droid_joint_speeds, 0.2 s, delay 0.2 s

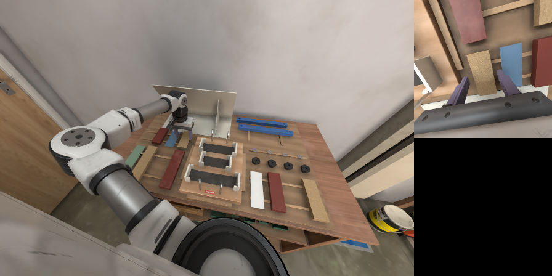R joints -79 103 101 93 78 79 -18, 696 306 65, 0 0 -100, -13 99 0, 62. Torso joints 618. Base. Camera 246 26 590, 66 22 -72, 32 -95 0

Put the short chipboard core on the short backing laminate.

[0.02, -0.06, 0.06, -0.01, 0.06, -0.05, -0.01, 0.43, 0.000, 0.000, 0.000, 0.00]
